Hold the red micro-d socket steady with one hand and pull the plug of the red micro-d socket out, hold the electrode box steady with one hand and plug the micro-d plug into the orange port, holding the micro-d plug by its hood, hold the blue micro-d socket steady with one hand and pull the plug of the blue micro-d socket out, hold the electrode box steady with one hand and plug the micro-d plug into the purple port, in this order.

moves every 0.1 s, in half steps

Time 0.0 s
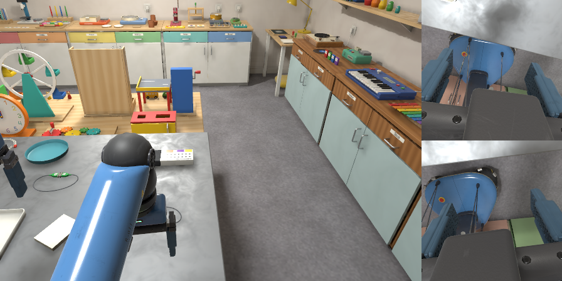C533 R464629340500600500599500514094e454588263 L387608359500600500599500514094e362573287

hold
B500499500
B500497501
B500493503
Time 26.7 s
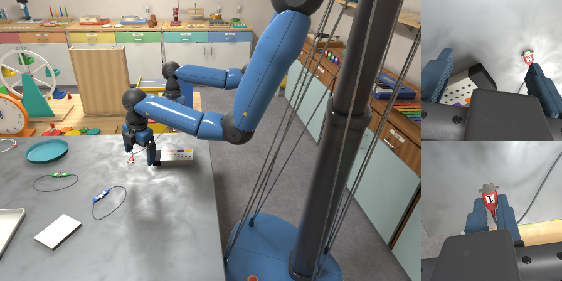C533 R459659514502597475400500493016e538603524 L437655459493599512421487560094e515607427

R494508481 L580500536481566506500
R492510475 L586510561483564505500
R493510473 L590514571483564507500
R493510473500502500500 L591516568484562509500
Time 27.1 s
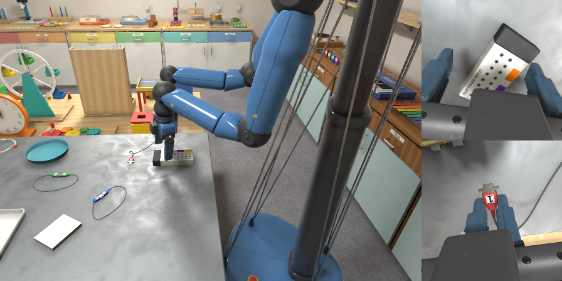C533 R457662508502597476400500493016e536603522 L456657471490599502461494592094e527609427

R494508474 L589514556486558508500
R495506478 L579514543490552506500
R497504482 L551526524493534503500
R496504486 L522534510496516502500
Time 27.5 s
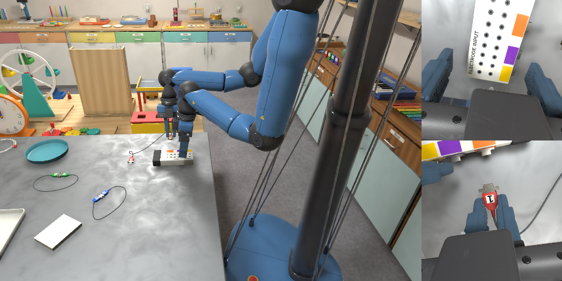C533 R456663504502597476400500494016e535602521 L470662479486599498492500600094e535610424

L506524504
hold
hold
hold
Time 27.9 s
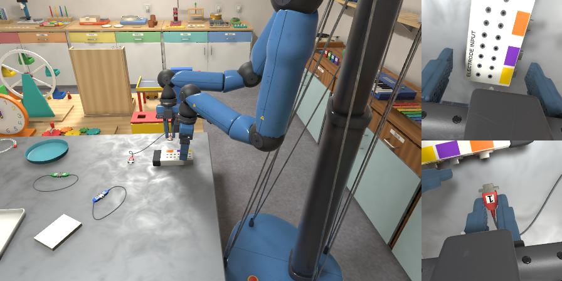C533 R456663504502597476400500494016e534602520 L470664479486599499493500600094e535610424

hold
hold
hold
hold
R501520491498498501500 L498508501502500499500
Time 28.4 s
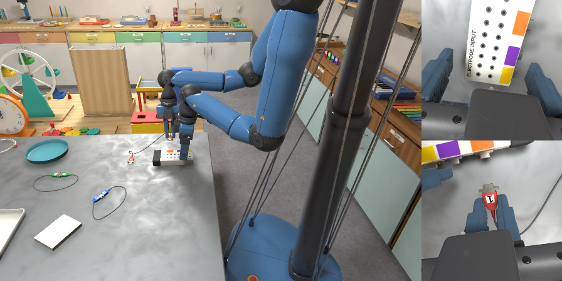C533 R456664503502597475400500493016e535602521 L470664479486599499493500600094e535610424

R501538482 L497514499
R501538482 L497518499
R501528487 L497520499
R502518488 L498514501
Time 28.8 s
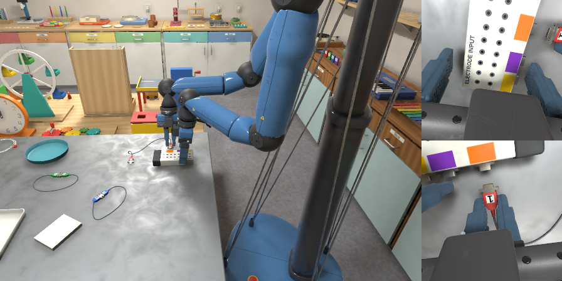C533 R456672500502597475400500493016e534601519 L470669479486599500493499600094e535610424

R501508491 L500508500
R500500494
hold
hold
L500500500500500500460
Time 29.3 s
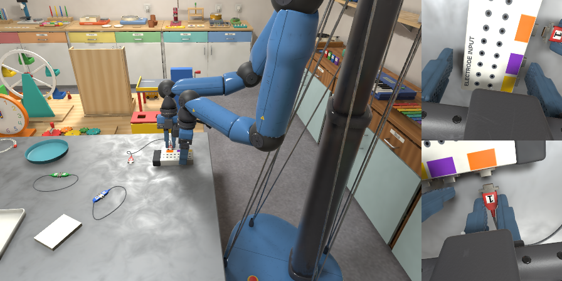C533 R456672499502597475400500493016e533601519 L470669479486599500493499600094e535610424

L500500500499500498460
L500500500500500500460
hold
L500498500500500500460
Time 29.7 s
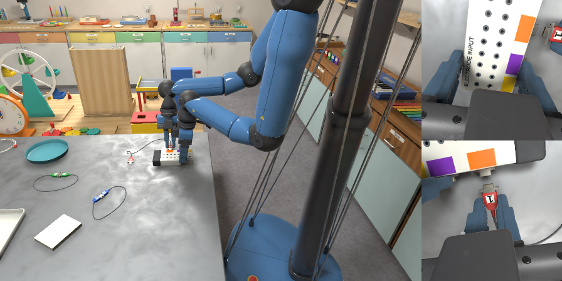C533 R456672499502597475400500493016e533601519 L470669479486599499493500600070e535610424

L500498500500500500460
L500500500500500500490
L500502500500500500490
L500504500500500500490
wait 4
R500500496
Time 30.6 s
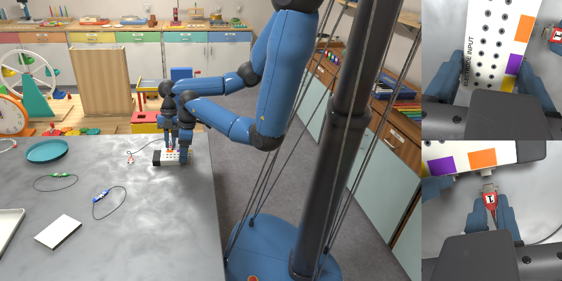C533 R456672499502597475400500493016e533601519 L470669479486599500493499600070e535610424

R500500489502500499500
R502498488
R500498489 L501504502
R500500489 L502504504502502499500
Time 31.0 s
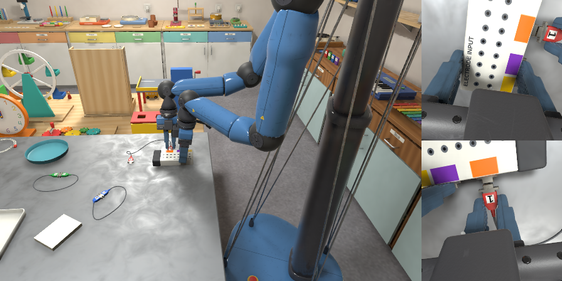C533 R456672497502597476400500493016e533601518 L470669479486599499493500600070e535610424

R502500488497500499500 L501504508502504499500
R501500487 L500504511504506498500
R502500484496500500500 L500504515504508500500
R502500480 L501504517504510500500
